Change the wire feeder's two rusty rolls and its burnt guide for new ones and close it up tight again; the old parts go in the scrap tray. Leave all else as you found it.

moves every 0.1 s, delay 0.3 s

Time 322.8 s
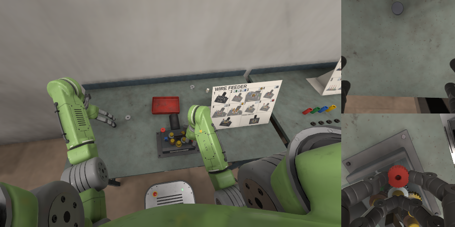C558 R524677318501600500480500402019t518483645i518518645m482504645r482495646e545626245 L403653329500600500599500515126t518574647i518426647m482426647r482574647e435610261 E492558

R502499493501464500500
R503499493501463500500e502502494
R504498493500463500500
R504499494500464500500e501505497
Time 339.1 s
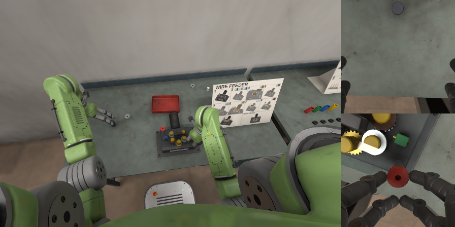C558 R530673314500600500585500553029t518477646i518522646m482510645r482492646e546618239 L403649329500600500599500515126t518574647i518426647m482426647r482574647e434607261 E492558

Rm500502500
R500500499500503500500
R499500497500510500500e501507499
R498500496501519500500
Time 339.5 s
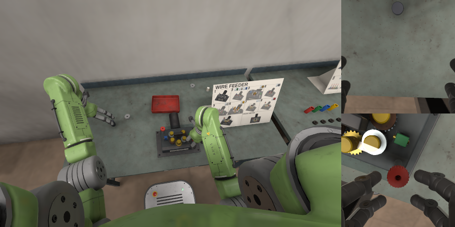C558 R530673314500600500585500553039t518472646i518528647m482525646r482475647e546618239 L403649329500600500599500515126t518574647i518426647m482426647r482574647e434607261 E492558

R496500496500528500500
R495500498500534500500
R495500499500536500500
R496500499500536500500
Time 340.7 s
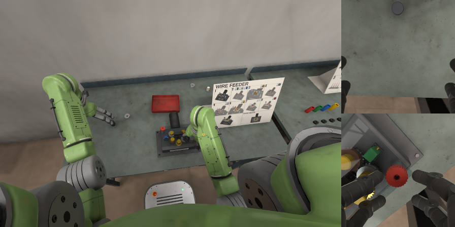C558 R525672314500600500578500437036t518474646i518526647m482526646r482475647e546625241 L403648329500600501599500515126t518574647i518426647m482426647r482574647e434606261 E492558

R498500505500536500500
R499500505500536500500
R500499505500536500500
R501499505500536500500
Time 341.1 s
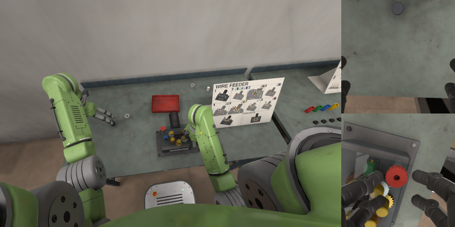C558 R524672316501600501533500406036t518474646i518526647m482526646r482475647e546629244 L403648329500600501599500515126t518574647i518426647m482426647r482574647e434606261 E492558

R501499505500537500500e498502505
R502499504500537500500
R503499504501536500500e499499503
R504500503501536500500
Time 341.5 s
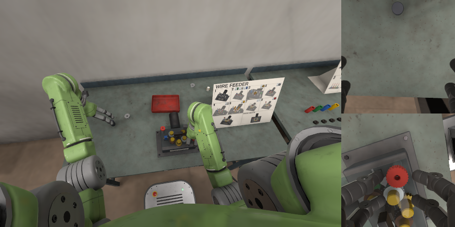C558 R523672318501600500479500402036t518474646i518526647m482526646r482475647e545632248 L403648329500600501599500515126t518574647i518426647m482426647r482574647e434606261 E492558

R505501503500536500500e499499503
R505500503500536500500
R505500502500536500500
R506500501500537500500e500500501
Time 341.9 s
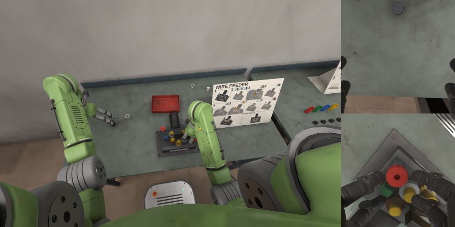C558 R525673320501600500431501428036t518474646i518526647m482526646r482475647e544633249 L403649329500600500599500515126t518574647i518426647m482426647r482574647e434607261 E492558

R506499501500537500500
R505499500500536500500e500498499
R506499498500536500500
R507499497500536500500e500498497
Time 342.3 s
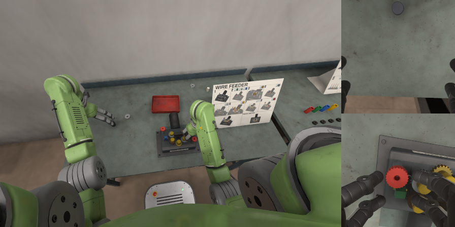C558 R527674321501600499403501475036t518474646i518526647m482526646r482475647e544634250 L403650329500600500599500515126t518574647i518426647m482426647r482574647e434607261 E492558

R506500497500536500500
R505500497500536500500e501499496
R505500496501537500500 Le500504501
R505500495500537500500e501500495
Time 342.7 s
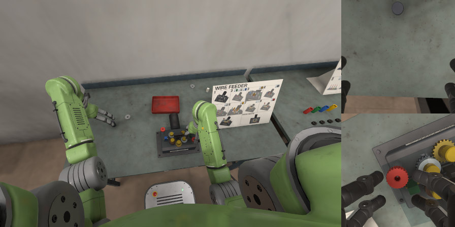C558 R529675321500600499404501529036t518474646i518526647m482526646r482475647e544635249 L403651329500600500599500515126t518574647i518426647m482426647r482574647e434608261 E492558

R504500495500536500500
R504499495500536500500e501496495
R504500493500537500500
R502498493500534500500
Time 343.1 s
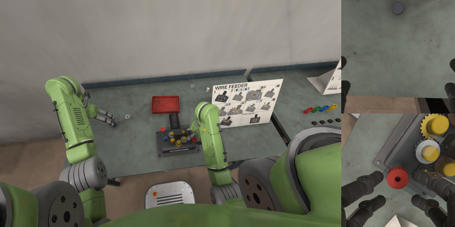C558 R531675320500600499434500575036t518474646i518526647m482526646r482475647e544635247 L403651329500600500599500515126t518574647i518426647m482426647r482574647e434608261 E492558

R501499495500526500500e501498496
R501499497500517500500
R501500498500508500500
R500500499
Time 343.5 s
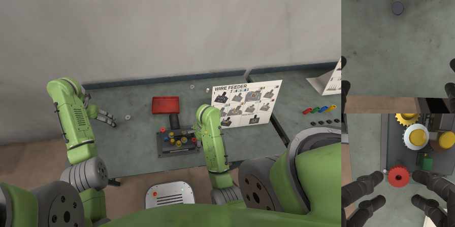C558 R532676318499600499481501598036t518474646i518526647m482526646r482475647e544637245 L403652329500600501599500515126t518574647i518426647m482426647r482574647e434609261 E492558

hold
R500499499500500500500
hold
hold
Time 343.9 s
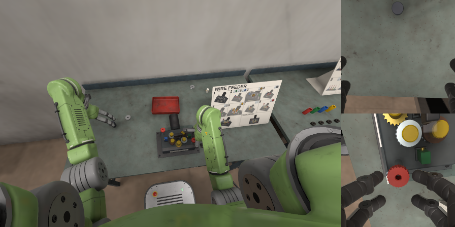C558 R532677317499600499497501600036t518474646i518526647m482526646r482475647e544636244 L403653329500600501599500515126t518574647i518426647m482426647r482574647e434610261 E492558

R500498499t500504500i500495500m500496500r500505500 L501497499
Rt500505500
Rt500505500i500495500m500496500r500506500
R500500499t500505500i500495500m500496500r500506500
Rt500505500i500495500m500496500r500506500
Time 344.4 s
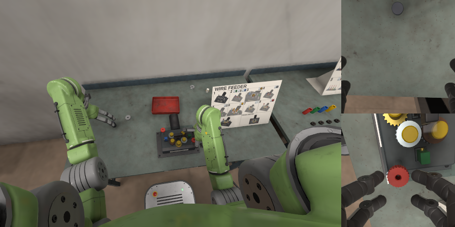C558 R532676317499600499497501600031t518476646i518524647m482524646r482477647e544636245 L403652329500600501599500515126t518574647i518426647m482426647r482574647e434609261 E492558

Rt500499500i500499500m500496500r500506500
Rt500499500m500496501r500506500
Rm500496500r500506499
Rm500495500r500506500
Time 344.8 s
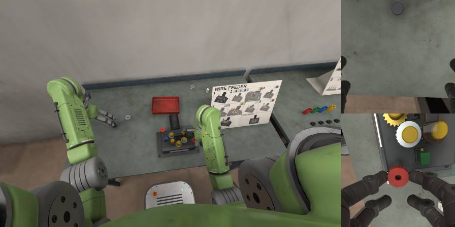C558 R532676317499600499497501600023t518481647i518520647m482519646r482484647e544636245 L403652329500600501599500515126t518574647i518426647m482426647r482574647e434609261 E492558

Rm500494500r500505500
Rm500495500r500505500
Rm500495500r500505500
Rm500494500
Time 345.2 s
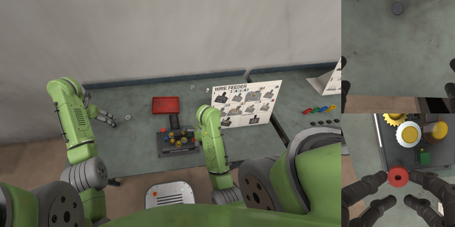C558 R532676317499600499497501600025t518480647i518521647m482514647r482490647e544636245 L403652329500600500599500515126t518574647i518426647m482426647r482574647e434609261 E492558

Rm500495500
R500501499t500502500i500497499m500498499r500502499
R500502498t500515494i500477491m500480489r500521488
Rt500528486i500460478m500464474r500538472
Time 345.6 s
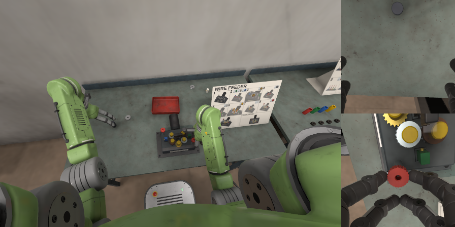C558 R532676317499600499497501600025t518480647i518521647m482509647r482495647e544636245 L403652329500600501599500515126t518574647i518426647m482426647r482574647e434609261 E492558

Rt500535479i500451465m500455461r500545459
hold
hold
R501499500500492500500m500456463r500544461
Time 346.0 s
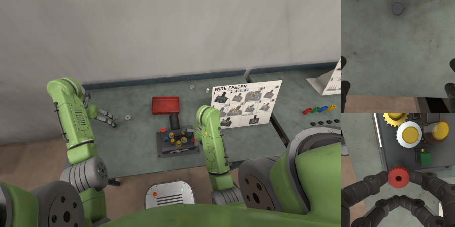C558 R532677317499600499497501600020t518483646i518519646m482507646r482497646e545636244 L403652329500600500599500515126t518574647i518426647m482426647r482574647e435609261 E492558

R501500502500484500500
R501500503500475500500
R500500504500467500500t500528485i500457474m500461471r500539469
R499500505500463500500t500527486i500459475m500462472r500537471
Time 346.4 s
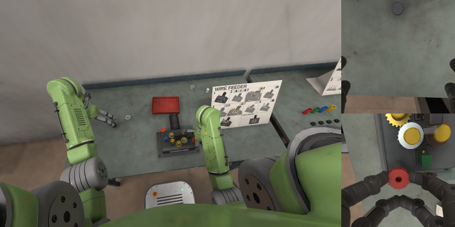C558 R532677317499600499489501599019t518484645i518518646m482506645r482498645e545636244 L403652329500600501599500515126t518574647i518426647m482426647r482574647e435609261 E492558

R498500505500463500500t500530483i500455471m500459468r500541466
R497500504500464500500t500534480i500452466m500456463r500544461
R496500504501464500500
R496500503501463500500
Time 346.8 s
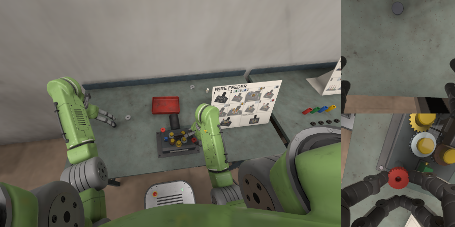C558 R531677319500600499444501583019t519483645i518518646m482507645r482497645e544635246 L403652329500600501599500515126t518574647i518426647m482426647r482574647e435609261 E492558

R495499503500463500500
R494499502500464500500
R494499501500464500500
R494499500500464500500
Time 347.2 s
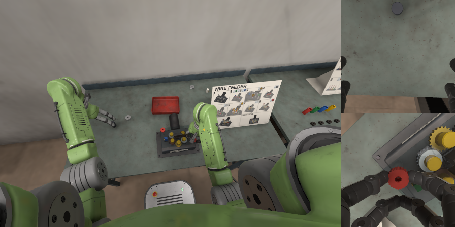C558 R529677321500600499409501541019t519483645i518518646m482506645r482498645e544633248 L403652329500600501599500515126t518574647i518426647m482426647r482574647e434609262 E492558

R493499499500463501500
R493499499500463501500e501492498
R493499498501464500500
R494499497501464500500
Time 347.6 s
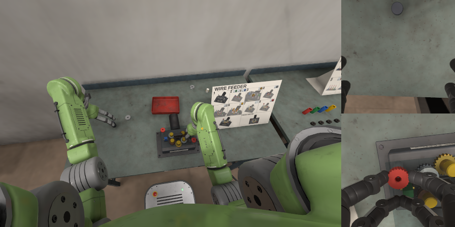C558 R527677321501600499401501487019t519483645i518518646m482506645r482498645e544631248 L403652329500600500599500515126t518574647i518426647m482426647r482574647e434609261 E492558

R495498496500464501500
R495498496500464501500 L499500499
R496499495500463500500
R496498494500463500500
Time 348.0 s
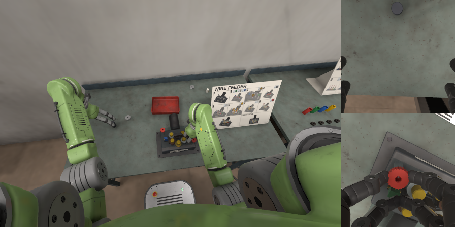C558 R525677321501600500422501437019t519483645i518518646m482506645r482498645e544628248 L403652329500600501599500515126t518574647i518426647m482426647r482574647e434609261 E492558

R496499493500464500500
R497499494500464500500
R497499493500464501500
R498499493500464501500
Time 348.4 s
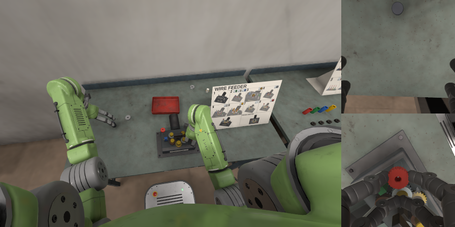C558 R524677319501600500467500406019t519483645i518518646m482506645r482498645e545625246 L403652329500600500599500515126t518574647i518426647m482426647r482574647e434609261 E492558

R499499493500463500500
R500499492500463500500e502498494
R501499493500464500500e502503494
R501499493500464501500e501505495
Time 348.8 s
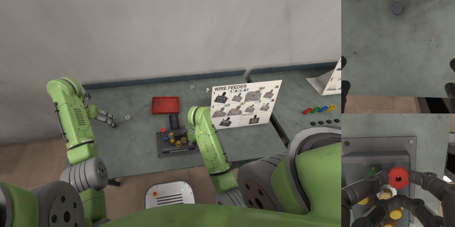C558 R523677317501600500521500402019t519483645i518518646m482506645r482498645e545623244 L403652329500600500599500515126t518574647i518426647m482426647r482574647e434609261 E492558

R502499493500463501500i501452466
R503499494500464500500t499533481i501452466e501502496
R503499495500464500500i501452466
R504499495500464500500i501452466e500503497
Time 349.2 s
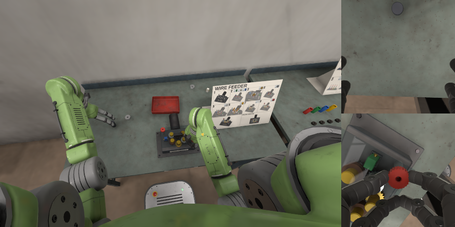C558 R524675315500600501569501428019t519484645i518518646m482506645r482498645e546622241 L403651329500600500599500515126t518574647i518426647m482426647r482574647e434608261 E492558

R504499496500463500500i501452466 Le500496500
R505499496500463500500i502452466e500503498
R505499497500464500500i502452466
R505499498500464500500i502452466
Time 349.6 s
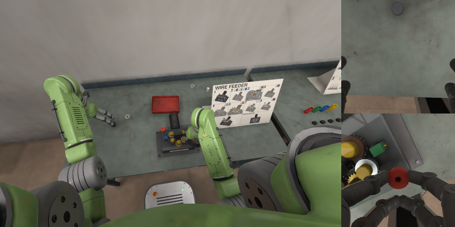C558 R526674313500600501597501474019t519484645i518518646m482506645r482498645e547621239 L403649329500600501599500515126t518574647i518426647m482426647r482574647e434607261 E492558

R505499499500465500500i502452466
R505499499500471500500i502452466
R504499499500479500500i502452466
R502499499500489500500i502452466
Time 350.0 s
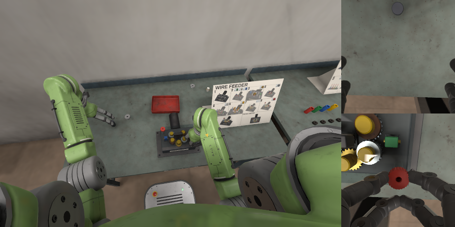C558 R528674313499600501596501528019t518483645i518518646m482506645r482498645e546620238 L403649329500600500599500515126t518574647i518426647m482426647r482574647e434607261 E492558

Ri502452466
R501499498500500500500i502452466
Rt500528485i502457473m500461470r500539469
Rt500527486i502459475m500462472r500537471
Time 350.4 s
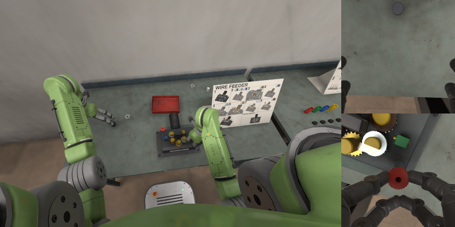C558 R529674314499600500585501552019t518483645i518518646m482506645r482498645e546619238 L403649329500600500599500515126t518574647i518426647m482426647r482574647e435607261 E492558

Rt500530484i502455471m500459468r500541466
Rt500533481i502452466m500456463r500544461
Ri502452466
Ri502452466
Ri502452466
R501501498i502452466 L501501499
Ri502452466
R501500498i502452466
R501499498i502452466e500505501
Ri502452466
Ri502452466
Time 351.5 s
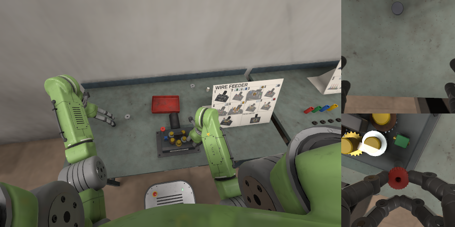C558 R529674314499600500585500552019t519483645i518518646m482506645r482498645e546619238 L403650329500600500599500515126t518574647i518426647m482426647r482574647e435607261 E492558

Ri502452466 L501499498
Ri502452466
Ri502452466
Ri502452466
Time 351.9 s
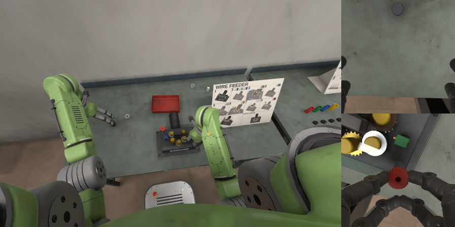C558 R529673313499600500585501552019t519483645i518518646m482506645r482498645e546619238 L403649329500600501599500515126t518574647i518426647m482426647r482574647e435606261 E492558

Ri502452466
Ri502452466
Ri502452466
R501499498i502452466
R501498498i502452466
Ri502452466
R501498498i502452466
Ri502452466
Ri502452466
Ri502452466
Ri502452466
Ri502452466
Ri502452466
Ri502452466
Ri502452466
Ri502452466
Ri502452466
R501497499i502452466
R500497499i503452466
Ri503452466
Rt499533481i503452465
Ri503452465
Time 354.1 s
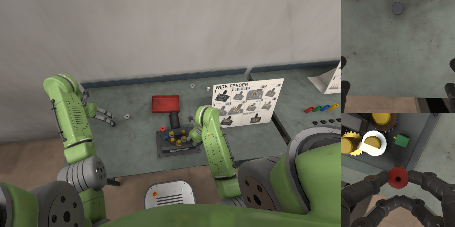C558 R529673313499600500585501552019t519483645i518518646m482506645r482498645e546619238 L403649329500600500599500515126t518574647i518426647m482426647r482574647e435607261 E492558

Ri503452466
R501497499i503452466
Ri503452465
Ri503452466
